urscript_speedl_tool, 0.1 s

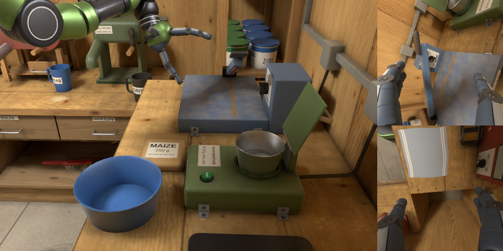R -82 263 -384, 0 100 0, 100 0 -5, 126, tips 0 -75 146, 12 74 147, -12 74 147. L 6 293 906, 81 46 -35, -54 82 -19, 126, tips 0 75 145, 12 -74 147, -12 -74 147. Camera 1350, -1 49 87, 100 1 0

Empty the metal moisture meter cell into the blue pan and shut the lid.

speedl(in_tool([0.000, 0.000, 0.000, 0.00, 0.00, 0.00]), a=5) # right
rq_move(0) # right
set_thumb([0.000, 0.000, 0.000]) # right
set_index([0.000, 0.000, 0.000]) # right
set_middle([0.000, 0.000, 0.000]) # right
speedl(in_tool([0.210, 0.078, 0.070, 0.78, -0.01, -0.62]), a=5) # left
rq_move(0) # left
set_thumb([0.000, 0.000, 0.000]) # left
set_index([0.000, 0.000, 0.000]) # left
set_middle([0.000, 0.000, 0.000]) # left
